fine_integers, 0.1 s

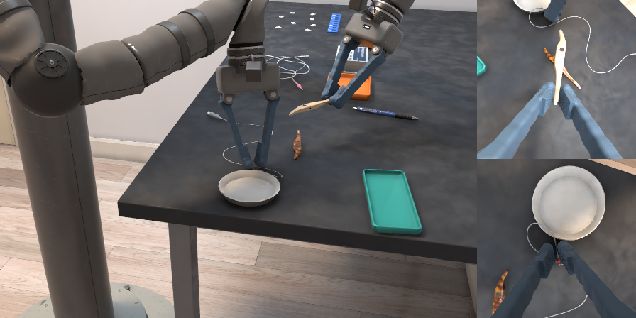R 503 -30 23, 19 -21 -96, -73 -68 0, 6. L 578 155 82, -30 -53 -79, -87 49 0, 6. Camera 870 -792 487, -40 78 -48, 89 46 0
50260,-3001,2275,27456,-11979,4027,600,57760,15475,8209,12791,-21985,4357,577

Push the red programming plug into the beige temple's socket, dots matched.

50308,-3054,2094,27775,-12118,3216,800,57760,15475,8215,12789,-21984,4359,14
